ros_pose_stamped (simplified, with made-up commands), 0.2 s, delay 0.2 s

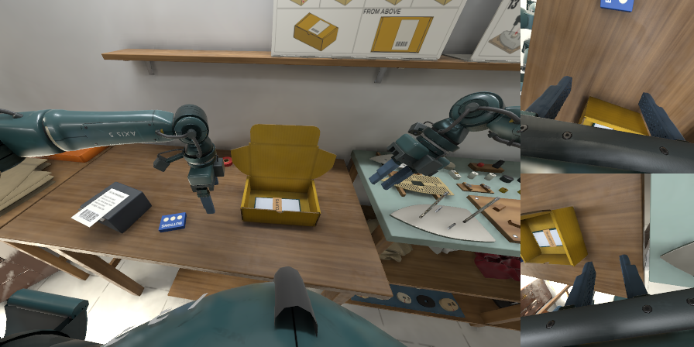R 477 -259 150, -3 42 -91, 7 -90 -42, 34. L 409 186 108, 1 -1 -100, 97 22 1, 92. Base. Head 8 42. Camera 112 11 472, 74 10 -67, 14 -99 0
right_pose: {position: {x: 0.4774, y: -0.2593, z: 0.1500}, orientation: {x: -0.975, y: -0.038, z: 0.006, w: 0.217}}
right_gripper: {position: 0.0340}
left_pose: {position: {x: 0.4087, y: 0.1858, z: 0.1079}, orientation: {x: 0.623, y: 0.782, z: 0.000, w: 0.007}}
left_gripper: {position: 0.0917}
base: {forward: 0.0000, left: 0.0000, turn_left: 0.000}
head: {pan: 0.138, tilt: 0.734}

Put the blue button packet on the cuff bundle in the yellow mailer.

right_pose: {position: {x: 0.4773, y: -0.2591, z: 0.1501}, orientation: {x: -0.976, y: -0.038, z: 0.006, w: 0.216}}
left_pose: {position: {x: 0.3767, y: 0.2802, z: 0.1026}, orientation: {x: 0.591, y: 0.807, z: 0.000, w: 0.002}}
